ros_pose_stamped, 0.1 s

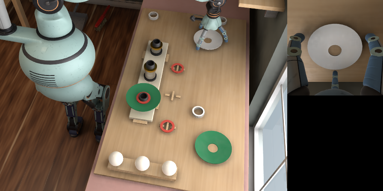R 228 -660 29, 0 0 -100, 88 -47 0, 142, tips 0 -89 143, 76 44 143, -77 44 143. Base. Camera -1001 -625 1187, 57 14 -81, 23 -97 -1
pose: {position: {x: 0.2278, y: -0.6598, z: 0.0289}, orientation: {x: 0.856, y: 0.516, z: 0.000, w: 0.002}}
gripper: {position: 0.1421}
thumb: {thumb_x: 0.0000, thumb_y: -0.0886, thumb_z: 0.1428}
index: {index_x: 0.0764, index_y: 0.0441, index_z: 0.1430}
middle: {middle_x: -0.0768, middle_y: 0.0445, middle_z: 0.1427}
base: {forward: 0.0000, left: 0.0000, turn_left: 0.000}

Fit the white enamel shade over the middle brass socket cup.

pose: {position: {x: 0.2277, y: -0.6598, z: 0.0290}, orientation: {x: 0.856, y: 0.516, z: 0.000, w: 0.002}}
gripper: {position: 0.1388}
thumb: {thumb_x: 0.0000, thumb_y: -0.0768, thumb_z: 0.1467}
index: {index_x: 0.0665, index_y: 0.0381, index_z: 0.1469}
middle: {middle_x: -0.0669, middle_y: 0.0385, middle_z: 0.1466}
